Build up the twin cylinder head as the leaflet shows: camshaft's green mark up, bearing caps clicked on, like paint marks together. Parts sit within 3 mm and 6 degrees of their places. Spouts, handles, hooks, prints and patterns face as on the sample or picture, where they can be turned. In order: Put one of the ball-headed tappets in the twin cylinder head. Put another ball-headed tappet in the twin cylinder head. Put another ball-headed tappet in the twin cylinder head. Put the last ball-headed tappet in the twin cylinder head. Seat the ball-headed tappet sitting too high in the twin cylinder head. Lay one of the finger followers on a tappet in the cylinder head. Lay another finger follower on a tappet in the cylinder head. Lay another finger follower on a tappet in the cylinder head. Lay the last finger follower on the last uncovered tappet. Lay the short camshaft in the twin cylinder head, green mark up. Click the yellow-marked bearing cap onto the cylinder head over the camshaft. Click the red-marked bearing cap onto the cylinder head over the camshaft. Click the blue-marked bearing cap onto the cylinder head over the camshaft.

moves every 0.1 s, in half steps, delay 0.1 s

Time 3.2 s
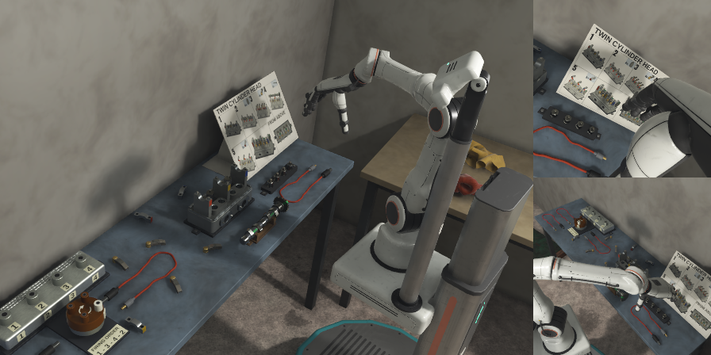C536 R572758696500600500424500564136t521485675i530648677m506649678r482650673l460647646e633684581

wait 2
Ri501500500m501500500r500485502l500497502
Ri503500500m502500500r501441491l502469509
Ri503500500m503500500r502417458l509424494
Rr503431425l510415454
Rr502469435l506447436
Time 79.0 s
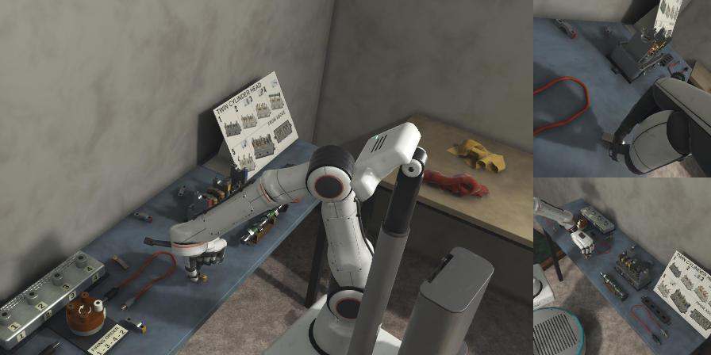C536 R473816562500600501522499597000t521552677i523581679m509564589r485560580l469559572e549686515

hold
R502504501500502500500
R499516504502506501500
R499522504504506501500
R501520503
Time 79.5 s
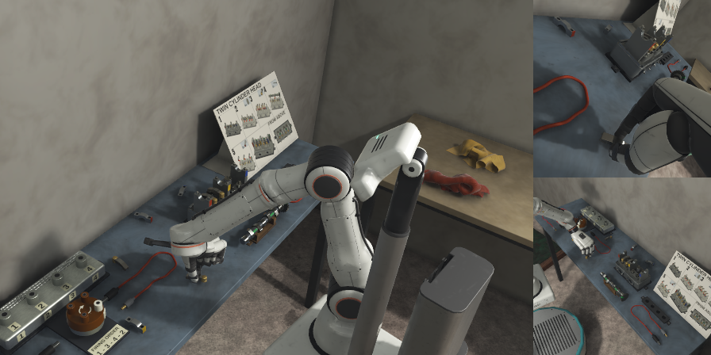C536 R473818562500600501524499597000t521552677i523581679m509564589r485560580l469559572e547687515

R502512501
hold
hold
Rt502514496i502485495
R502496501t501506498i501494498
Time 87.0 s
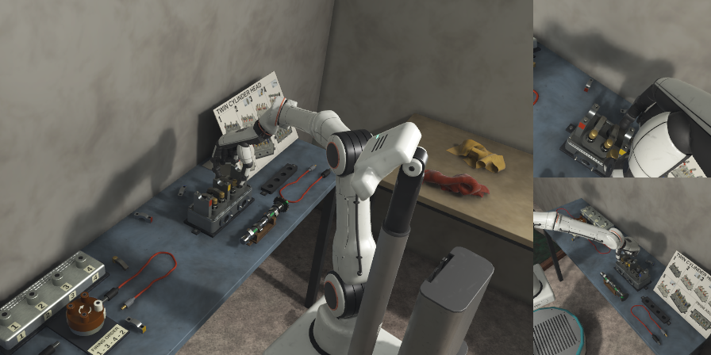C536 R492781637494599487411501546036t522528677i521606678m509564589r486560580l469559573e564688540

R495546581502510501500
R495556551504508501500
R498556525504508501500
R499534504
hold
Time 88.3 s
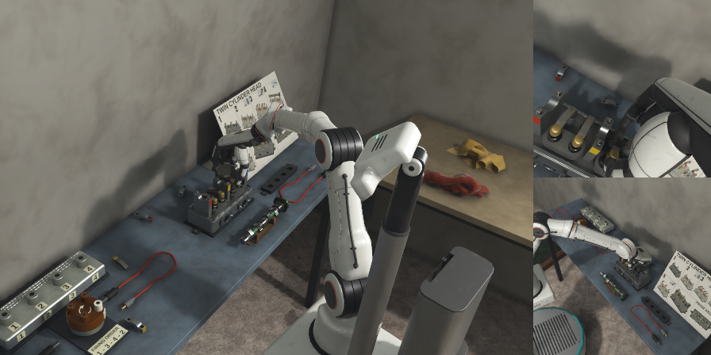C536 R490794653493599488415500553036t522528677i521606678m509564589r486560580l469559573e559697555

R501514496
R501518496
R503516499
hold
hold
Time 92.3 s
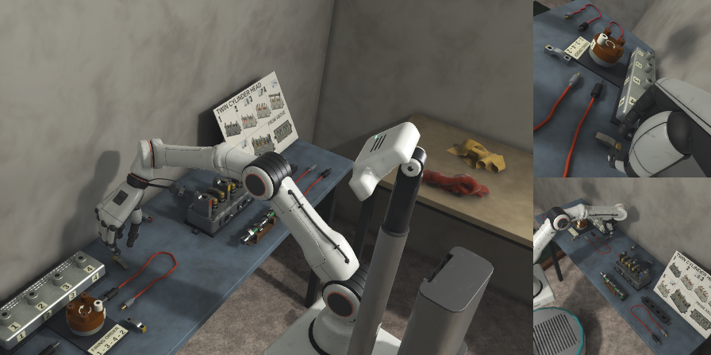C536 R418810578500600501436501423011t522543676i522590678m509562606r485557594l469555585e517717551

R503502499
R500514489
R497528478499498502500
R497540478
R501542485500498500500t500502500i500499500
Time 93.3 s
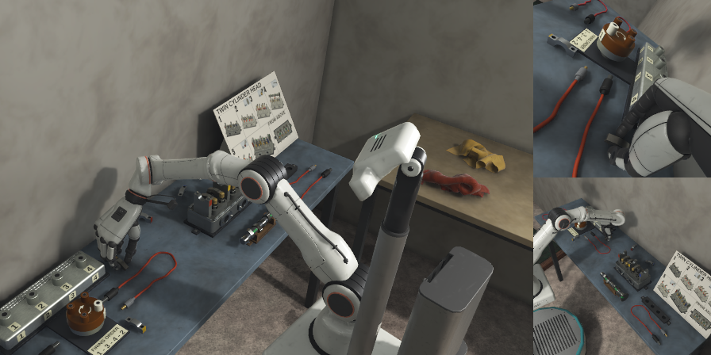C536 R417821574500600500437500422005t522548676i522586678m509562606r485557594l469555585e515720550

R502498501t499503500i500496500
Rt499503500i500496500
Rt500503500
Rt500501499l501500500
Rt501507498i501493498m500500497r500500497l501500497
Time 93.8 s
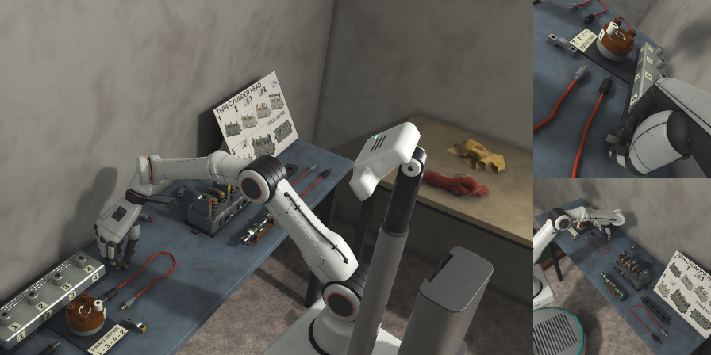C536 R417821574500600500437500422001t521550677i522583678m509562606r485557594l469555585e515720551

Rt501512496i502488496m500499495r500500496l501501496
R504498501t501514496i502487495r500500496
Rt501514496i502487495m500500495r500500496l501501496
Rt502514496m500500495r500500496
Rr500501496l501501497
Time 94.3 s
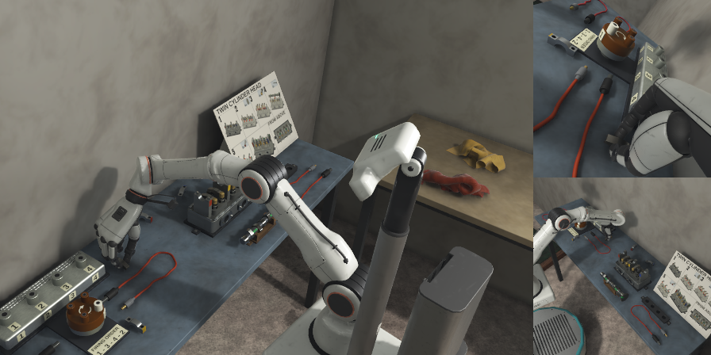C536 R417821574500600500437500422000t521552676i523581677m509562599r486557588l470557579e515720551

Rm500500496r500501496l500501497
R503490499500508500500m500500496r500501496l500501497
R504474499500520500500
R506464500500536500500m500500496r500501496l500501497
R510466501499550502500
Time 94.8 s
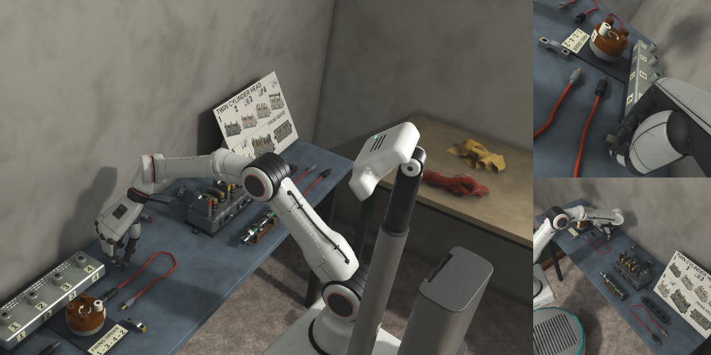C536 R417818574500600500429500429000t521552676i523581678m510562594r486558583l469558575e517717549

R516470502502558501500m500501497r500502498l500501498
R520474503502558501500
R524476504502558501500m500502498r499502499
R527480507502558501500
R529482508502558501500
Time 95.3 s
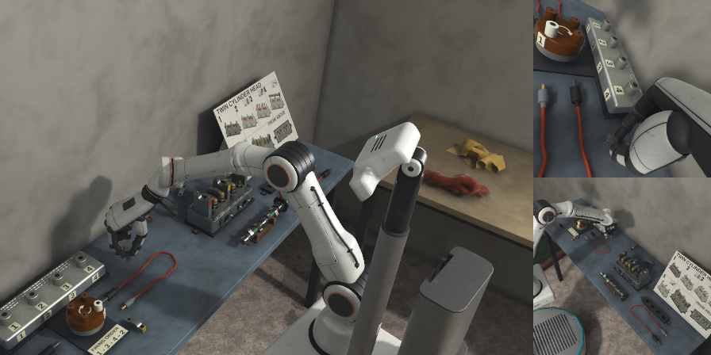C536 R422812575500600500403500476000t521552676i523581678m510564590r486560580l469559573e529702540

R528488510502558501500
R524492511503552499500
R519494511503542499500
R516494510503536499500
R515496512503534499500
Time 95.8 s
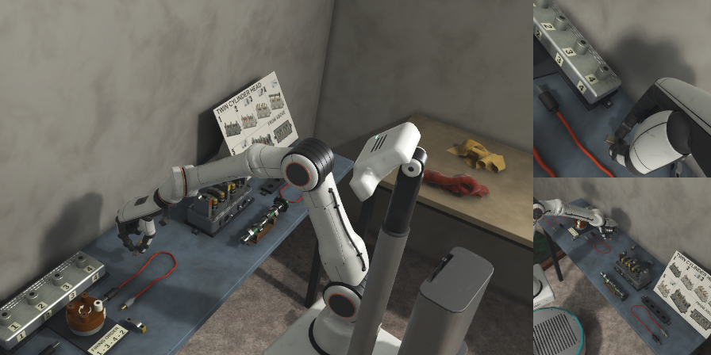C536 R428810578499600499403499523000t521552676i523581678m510565589r485561580l469559573e538693532

R513496511503532499500
R511498512503530499500
R509500512503528499500
R508500513503528499500
R507498515503530499500
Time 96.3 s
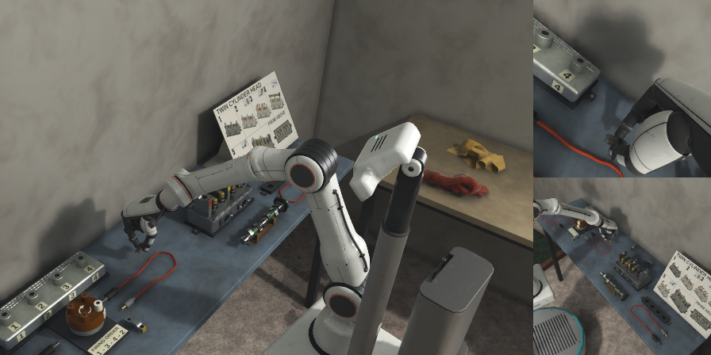C536 R430810581499600500414500551000t521552676i523581678m510565589r485561580l469559573e540692529

R507498515503532499500
R505498517503534499500
R503500520501540498500
R501502526503550499500
R498504529503556499500
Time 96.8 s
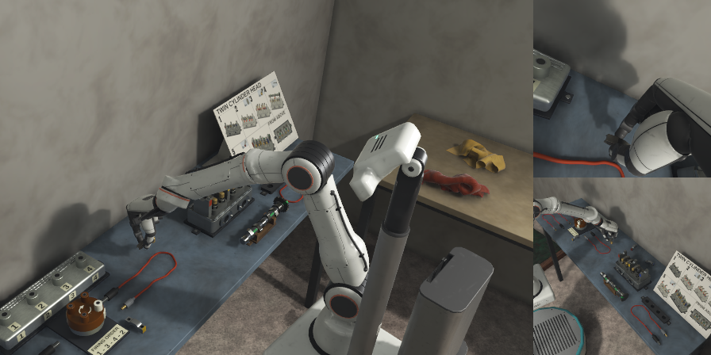C536 R431810586500600499436500577000t521552676i523581678m510565589r485561580l469559573e538692528

R494502530503558499500
R492504529503558497500
R492506529503560497500
R491508526503558499500
R489508526503560499500
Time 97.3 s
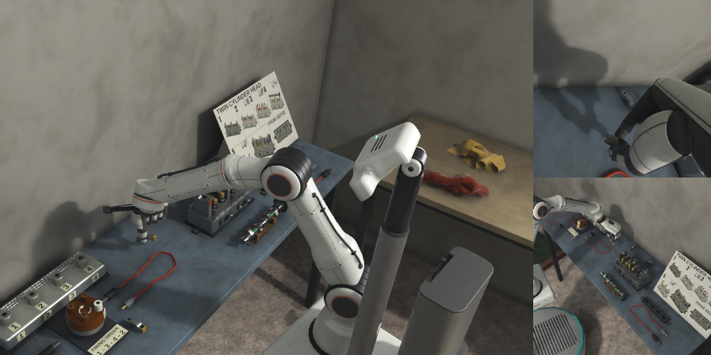C536 R429811594499600500486500599000t521552676i523581678m510565589r485561580l469559573e527699529

R488510528501560496500
R487512525501558496500
R488516521501558498500
R490520516501558498500
R496518511501546498500
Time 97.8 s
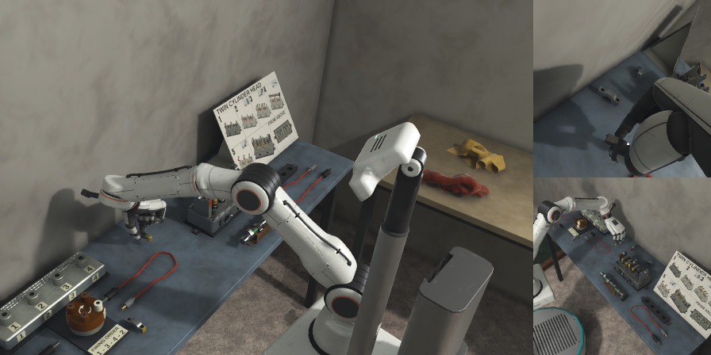C536 R426815600500600500540500591000t521552676i523581678m510565589r485561580l469559573e511715534

R501510504
hold
R503498499500500500500
hold
hold
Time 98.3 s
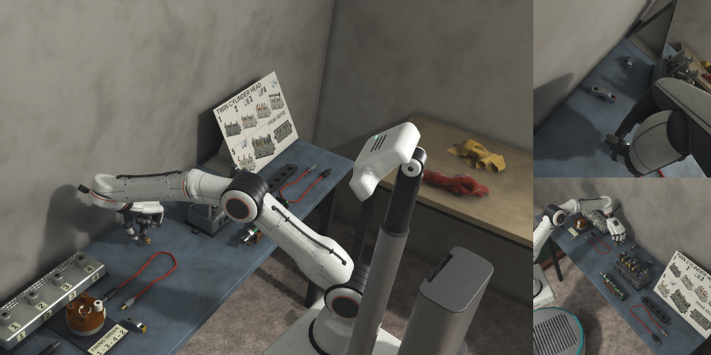C536 R425817601501600500554499584000t521552676i523581678m510565589r485561580l469559573e505724537

R501508504500502500500
R500520506
R501522504500502500500
R502512501
R503504499
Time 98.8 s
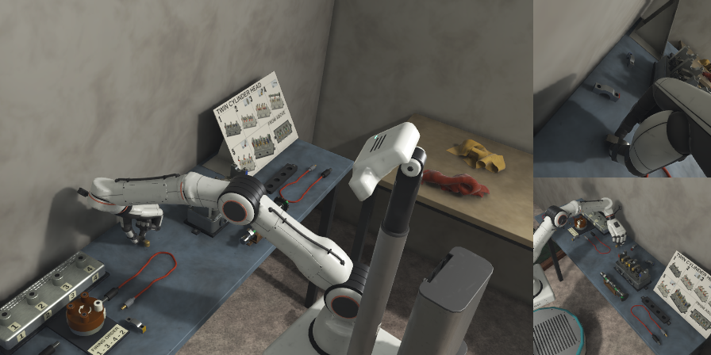C536 R424821602501600500555499583000t521552676i523581678m510565589r485561580l469559573e503726537

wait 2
Rt501507498i501494498
R504498501t501500500i500499500
Rt500499500i500501500
R504494501t500498500i500501500
R503476499501494503500t500498500i500502500
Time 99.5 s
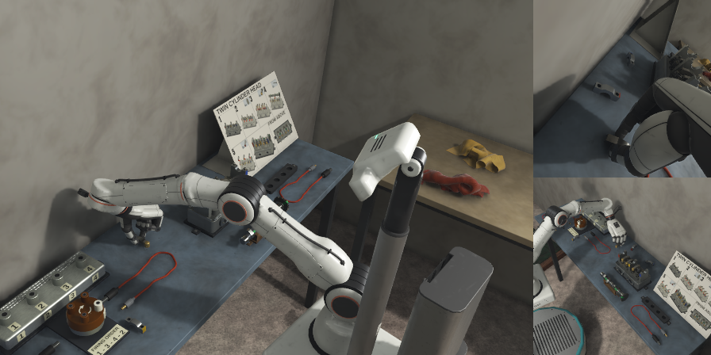C536 R424821602501600500555499583002t522550676i523582678m510565589r485561580l469559573e503727537

R503458499501486503500t500501500i500499500
R506462500501468503500t500496500i499505500m500499502r500499501l500499501
R509478499501452504500t500489500i499511500m500497505r500499502l501497504
R511486498500444506500t500483500i499517500m500496508r500497509l500499504
R513486498500442506500t500481500i499519500m499499509r500500507l501498507
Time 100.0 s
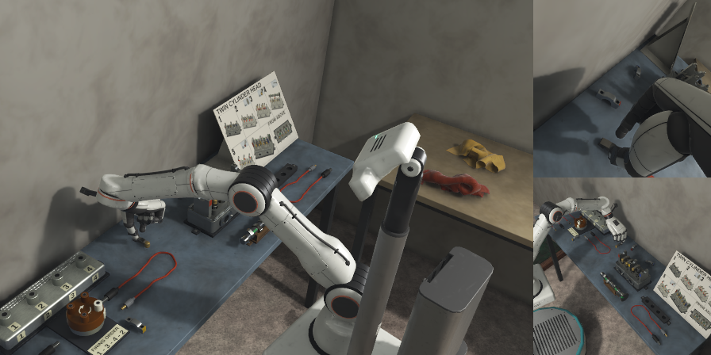C536 R425815602499600501535500594009t521545676i522588678m510563591r486560581l469558574e510715535

R516488497500442506500t500482500i500518500m499500506r500499504l501499505
R516488497499442508500t500487500i500513500m499501507r500500503l501500504
R516488497497442508500m500500506r500500503l501500502
R515490499497444508500r500500503l500500502
R513492498498446506500r500500503l500500502
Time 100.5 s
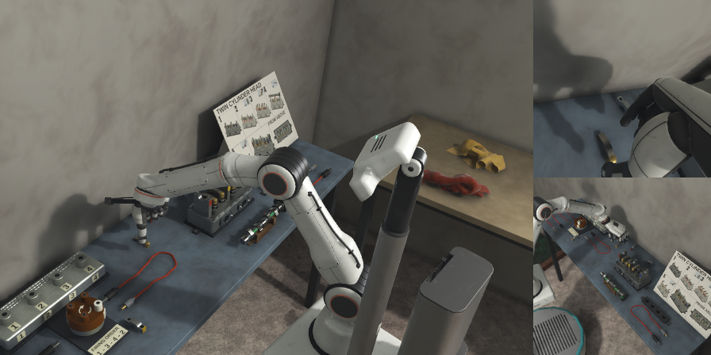C536 R428812601494600498480501598045t521521676i521613678m509561604r486558590l469557582e527700533

R513492498496448505500l500500502
R513492500496456505500r500499502
R509492503496466505500l501499501
R508494501496470505500r500499501
R508494501497472503500
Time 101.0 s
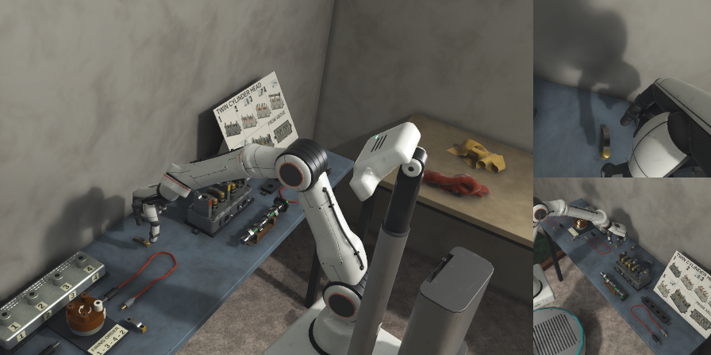C536 R431811600493600493441502580046t521520676i521613678m509561605r486557593l469556584e535696535

R508498501497472503500
R506500500497472503500
R506502500497474503500
R506502502497474503500
R504500501497478503500
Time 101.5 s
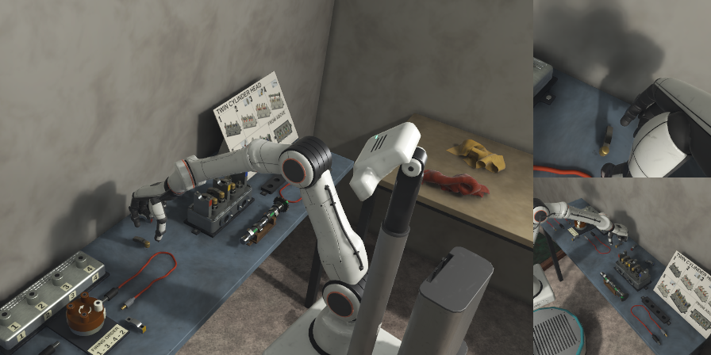C536 R432811600494599490421502562046t521520676i521613678m509561605r486557594l470555585e538695538

R502498501
hold
hold
R503498499500500500500
hold
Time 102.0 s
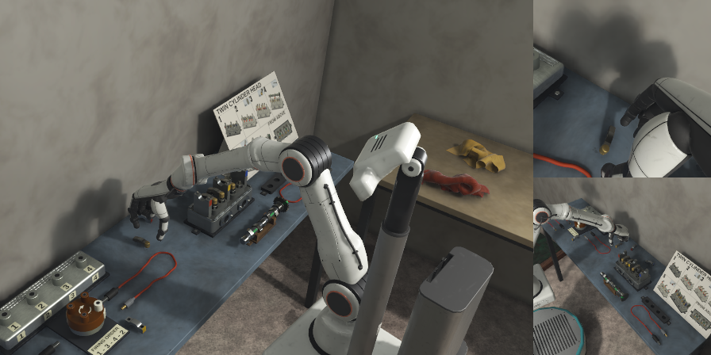C536 R432811600494599488416502554046t521520676i521613678m509561605r486557594l470555585e538696540

hold
R487514502500498500500
R473530503500496500500
R474542501498494499500
R485540501499494502500t500503500i500497500
R493532502t500505500i500495500
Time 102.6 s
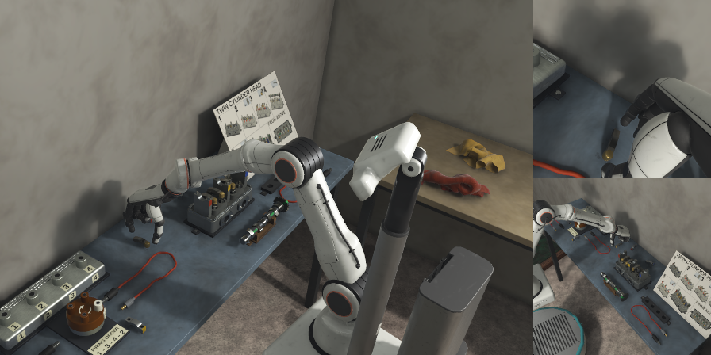C536 R428817600495599487414503551046t521520676i521613678m509561605r486557594l470555585e533700543

R499524502t500505500
Rt500505500i500495500
R505506498t500504500i500496500
Rt500504500
Rt500499500i499500500
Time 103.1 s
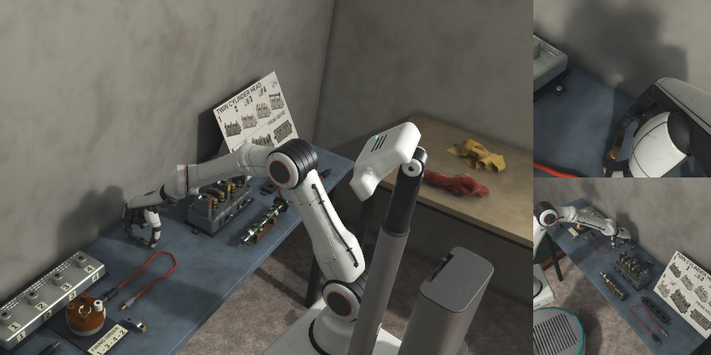C536 R426821601494599488413501550037t521526676i522608678m509561605r486557594l470555585e531702544

Rt500503500i500497500m500500499
Rt500506499i500493499m500500496r500501496l500501497
R505502498t501510499i501490499m500499495r500500496l501501496
R506478500m500500495r500500496
R509448503t500509499i501489499m500500495r500500496l501501496
R518416515m500500495r500500496
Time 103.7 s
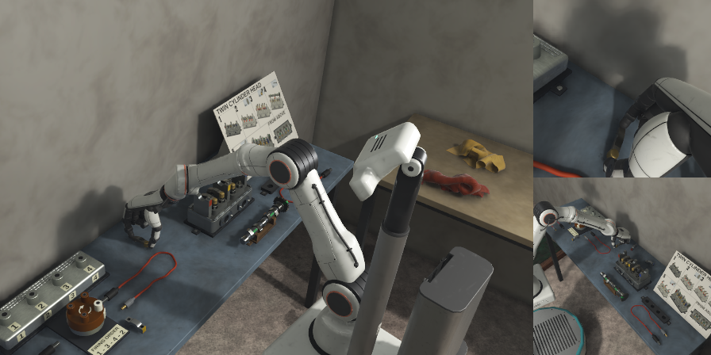C536 R427821600494599487413501550034t522528676i521607678m509561600r486557590l470556581e531702544

R531406526m500500496r500501496l501501497
R547410540t501510499m500500496r500501496l500501497
R559420548498502499500m500500496r500501496l500501497
R567430557m500501496r500501496l500501497
R572440561m500501497l500501497
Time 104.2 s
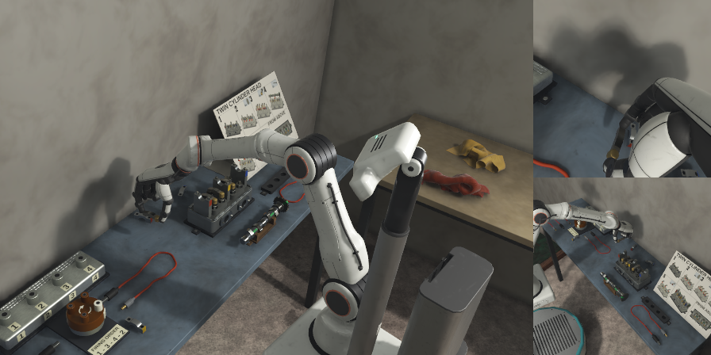C536 R436798609494599487414501551034t521528677i521607678m509561593r486558583l470558576e542695541

R575448564500500500500m500502498r499502498
R579454566
R579458566
R578462568m500501499r500502499
R581468571
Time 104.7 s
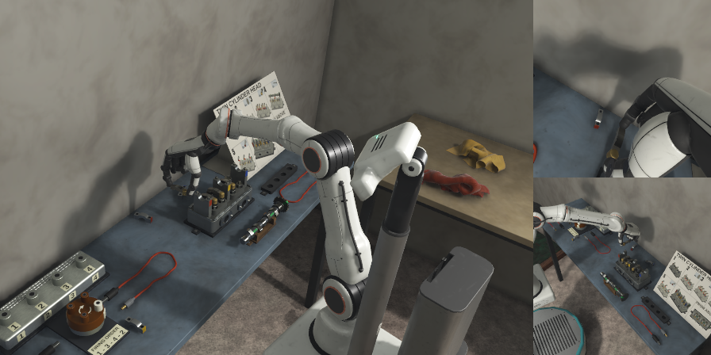C536 R456785626493599487414500551035t522528677i521607678m509563590r486560580l469559573e551692543

R581472571501502498500
R580478568
R582484569
R584496570500500500500
R582508569
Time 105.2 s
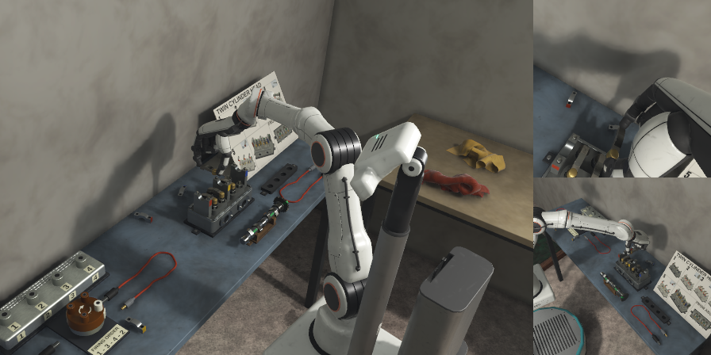C536 R478778646493599488415501552036t522528677i521607678m509564589r486561580l469559573e557694549

R574532562500502500500
R559554548
R538566530
R521560514
R506538500
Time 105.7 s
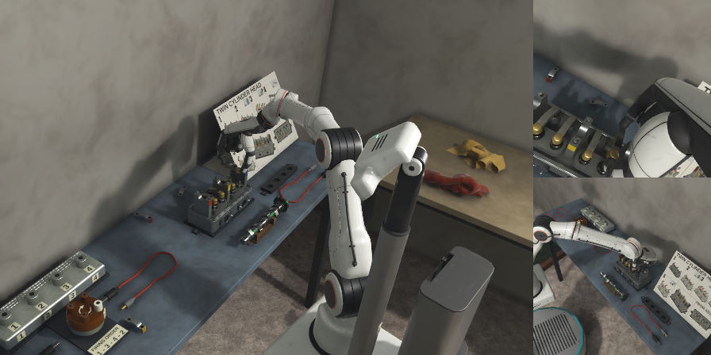C536 R495788661493599487415501552036t522528677i521607678m509564589r486561580l469559573e560700561

hold
Rt499509499
hold
R501498498
hold
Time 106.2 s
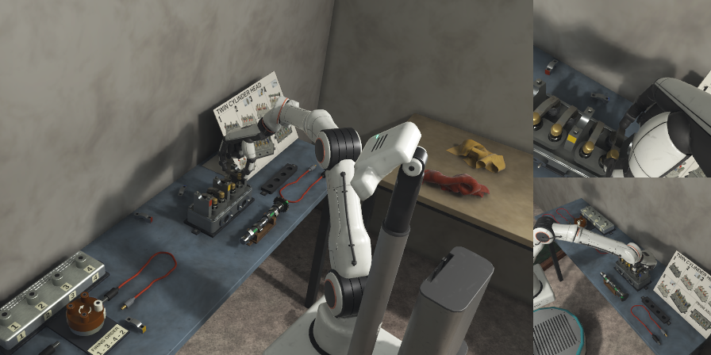C536 R496793661493599487415501553036t521528677i521606678m509564589r486561580l469559573e560701562

hold
R499496497
Rt501510499
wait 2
R503506497504502501500
R505516493506504500500
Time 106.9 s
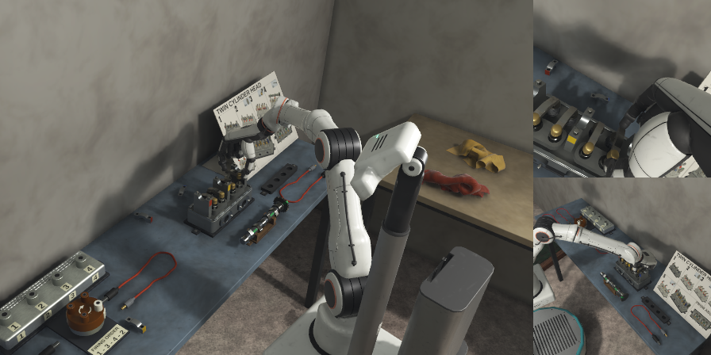C536 R496793661493599488415501553036t520528677i521606678m509564589r486561580l469559573e560701562

R505518493
R501514496
hold
R501502498
hold
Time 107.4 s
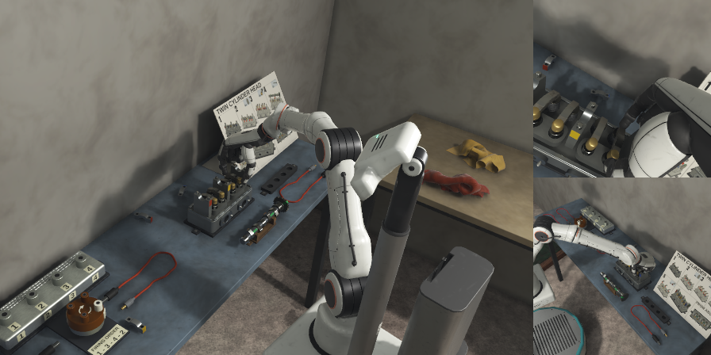C536 R496797661493599490416499554036t520528677i521606678m509564589r486561580l469559573e560700561

hold
R501498498t501507499i501492499
Rt500502500i500497500
Rt500499500i500501500
Rt500499500i500501500
Rt500498500i500502500
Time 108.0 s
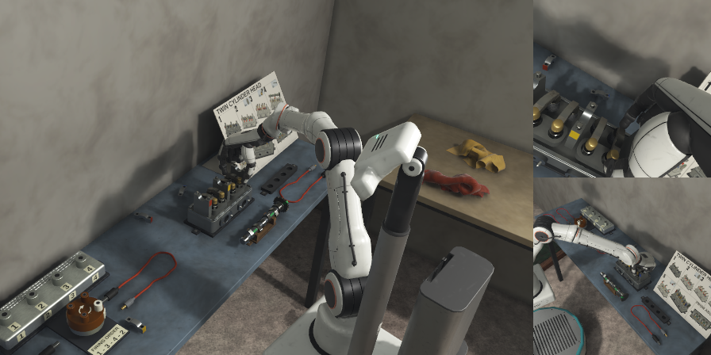C536 R496797661493599490416499554037t520527677i521607678m509564589r486561580l469559573e560700561

R503492497t500498500i500502500
R503472497t500493500i500505500m500499503r500499502l500499502
R505452493t500497500i500502500m500499507
R514450473t501493500i500506500m500497510r500497509l501497507
R525458452t501490500i500511500m500498510r500499506l501498505
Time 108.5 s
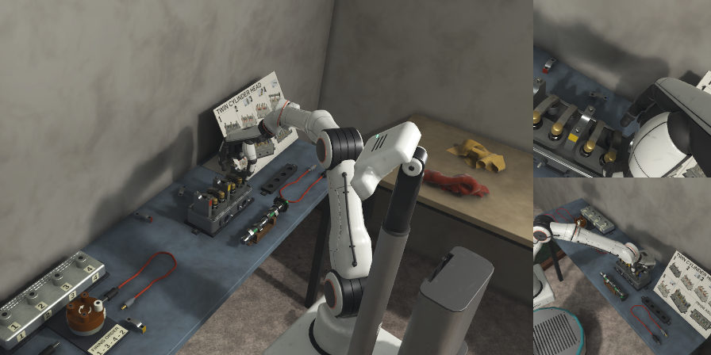C536 R497792660493599491416499554045t520522677i521612678m509563592r486560581l469558574e561698559

R529480447t501485500i500515500m500500508r500499504
R524500455m500501505r500500503l500500502
R512508477m500501503l500500502
R503502492i500501500m500500502r500500503l500500502
Rr500500503l501500502
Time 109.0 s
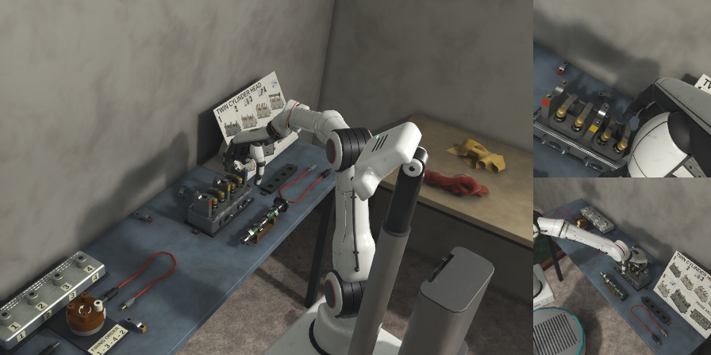C536 R502788650492599491416499554067t521507677i521627678m509562604r486558589l469556580e564692549

R501498498l501500502
Rl501500502
Rt500498500i502503501m500500506l500500502
Rt500491501i505510501m499502529r500499501l500499502
Rt500484499i508517499m498531558
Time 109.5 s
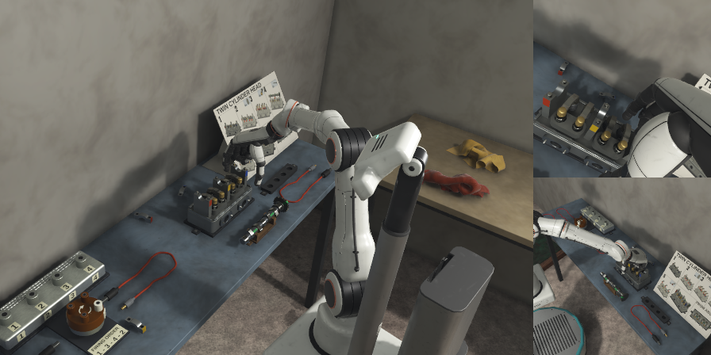C536 R502788650493599490416499554070t521505677i522630679m509561610r486558593l470556584e564692549

Rt500482498i509516498m499576562
Ri508510498m501573539
Rm502553511
Rm502522500
Rm501510499
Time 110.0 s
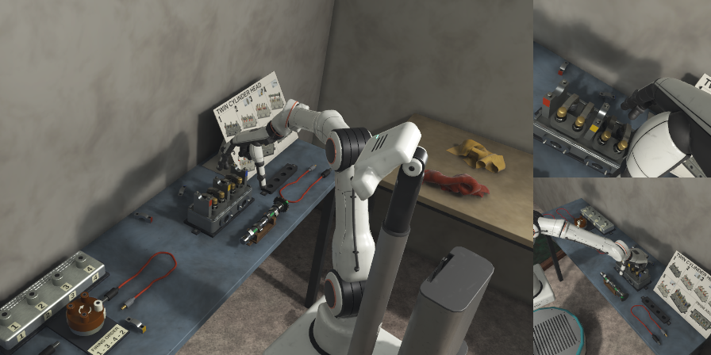C536 R502788650493599490416499554136t521485675i534648677m508643679r486557593l469555585e564692549

hold
hold
hold
R521494484506500502500t500505501i500497501m500499500
R541492468512500502500t500511501i500490501m500493500
R559500453518500504500t500515501i500485501m500488500
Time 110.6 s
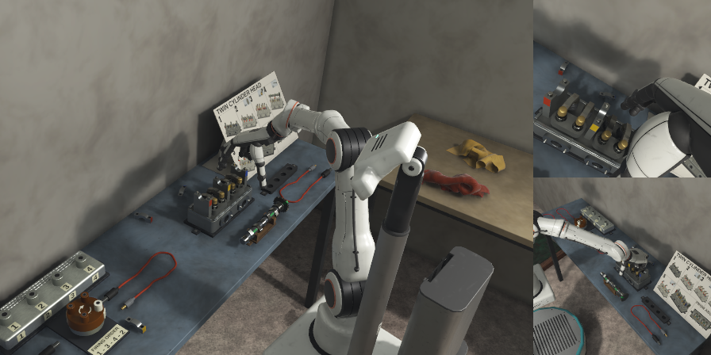C536 R504788649493599492416498554136t521486676i534648677m509649678r486557593l469555585e565691547

R568516445520500505500t500513500i500488500m500488500
R573528443521500505500t500512500i500489500m500488500
R570532444520500505500t500512500i500488500m500488500
R567538447518498502500t500514500i500488500m500488500
R562542452518498502500t500513500i500489500m500488500
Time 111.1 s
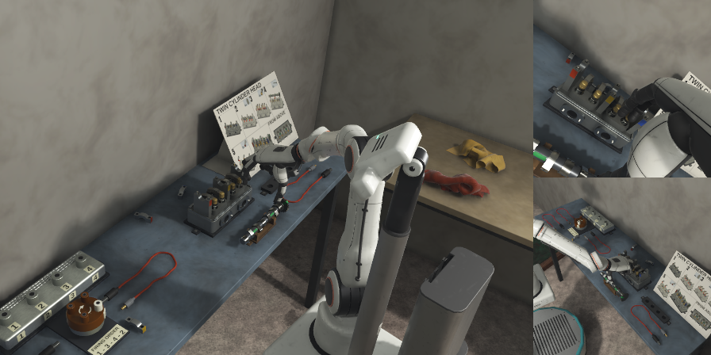C536 R521793636487599511417483553099t522508677i534626678m509630678r486557593l469555585e573684527

R547544463516500503500t500510500i500488500m500488500
R529540476512500502500t500509500i500488500m500488500
R514526490t500508500i500488500m500488500
Rt500509500i500488500m500488500
Rt500509500i500494500m500488500
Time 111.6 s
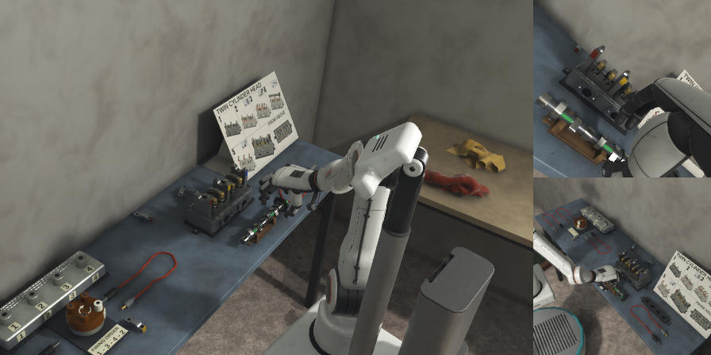C536 R532803629484596524417474549063t521525677i534607678m509611678r486557593l469555585e575683522

Rt500508500i500495500m500495500
Rt500503500m500495500
Rt500499500m500499500
R498500499t500503499i499497499m500496499r500500499l501500498
Rt500502500i499500500m500499500r500500501l501500500
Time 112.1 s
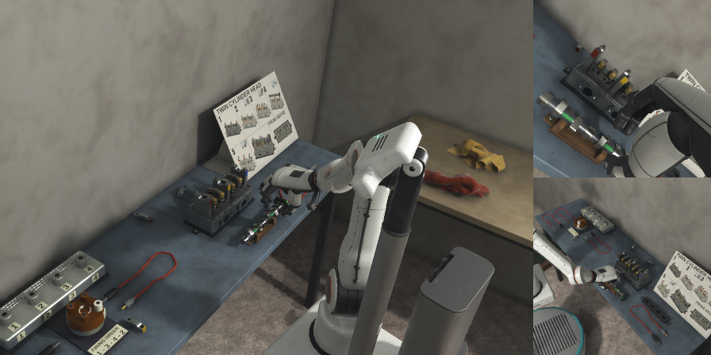C536 R532803629485596524417474549044t521533677i534598678m509599678r486557593l469555585e575683522

R498500499t500503500i500499500m500499500r499500500l501500500
Rt500499500i501501500r500500501l500500501
Rt500499500
Ri500501500
R492510499
R476528502
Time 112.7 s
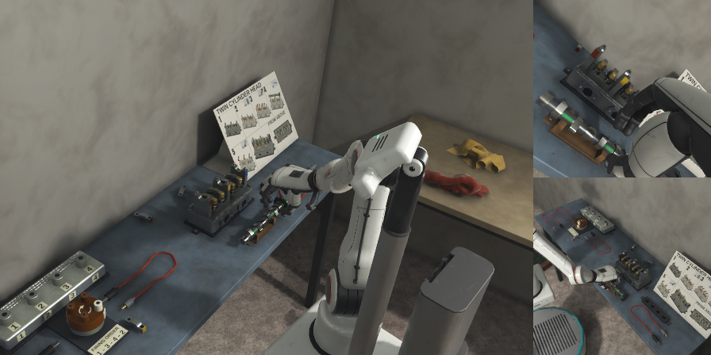C536 R531803629485596524417474549042t522535676i534598678m509598678r486557594l470555585e574683523

R469546504
R473554505
R482552502502498501500t500505500i500495500m500496500
R492538499
R499524497i500495500m500496500
